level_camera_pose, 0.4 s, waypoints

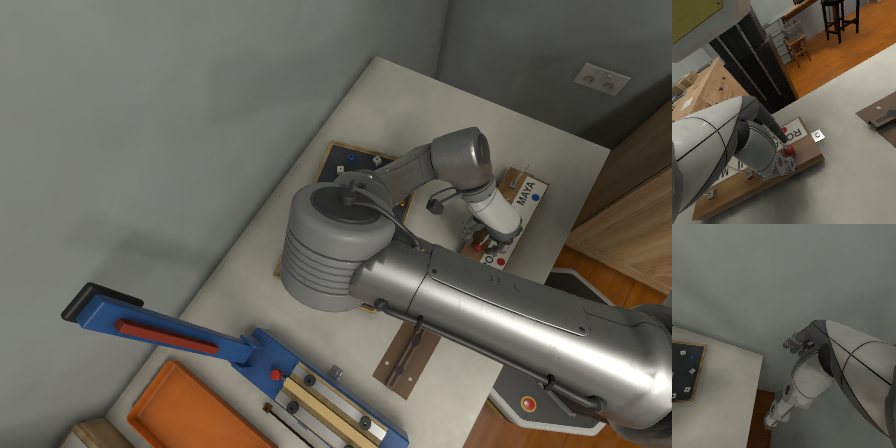R 186 318 533, 0 100 0, -64 0 77, 104, tips 9 -10 133, 25 112 135, 7 113 135, -11 113 131. L 204 721 207, -8 99 -11, -83 -1 56, 16, tips 15 -28 135, 16 -73 136, 7 -47 77, -11 -44 70. Camera 778, -12 93 34, 99 13 0
R547579383500600500436500577104t500500500i500500500m500500500r500500500 L551680302492599489417499556016t500500500i500500500m500500500r500500500

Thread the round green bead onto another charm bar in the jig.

L549656302491599490420499561016t500499500i500501499m499500503r500500501
